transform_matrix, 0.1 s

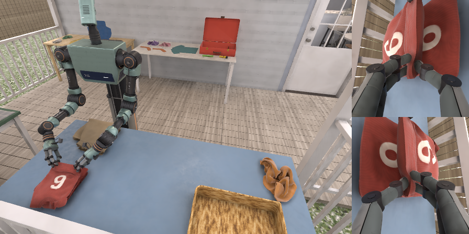R 586 -89 877, 61 56 -57, 68 0 73, 0, tips 0 -9 145, 12 7 147, -12 10 147. L 586 58 877, 61 -56 -57, -68 0 -73, 2, tips 0 13 145, 12 -6 147, -12 -7 147. Base. Camera 1151 743 1761, -79 -16 -59, -21 98 1
right matrix: -0.405 0.682 0.609 0.586 0.831 -0.002 0.556 -0.089 0.380 0.731 -0.566 0.877; gripper: 0.000; thumb: 0.000 -0.009 0.145; index: 0.012 0.007 0.147; middle: -0.012 0.010 0.147
left matrix: -0.404 -0.685 0.607 0.586 -0.831 -0.003 -0.556 0.058 0.382 -0.729 -0.568 0.877; gripper: 0.002; thumb: 0.000 0.013 0.145; index: 0.012 -0.006 0.147; middle: -0.012 -0.007 0.147
base: 0.000 0.000 0.000

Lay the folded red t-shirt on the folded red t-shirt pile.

right matrix: -0.409 0.683 0.606 0.584 0.830 0.001 0.558 -0.089 0.380 0.731 -0.567 0.875; thumb: 0.000 0.024 0.123; index: 0.012 -0.020 0.132; middle: -0.012 -0.017 0.132
left matrix: -0.409 -0.682 0.606 0.584 -0.829 0.000 -0.559 0.059 0.381 -0.731 -0.566 0.875; gripper: 0.000; thumb: 0.000 -0.005 0.137; index: 0.012 0.008 0.141; middle: -0.012 0.008 0.140
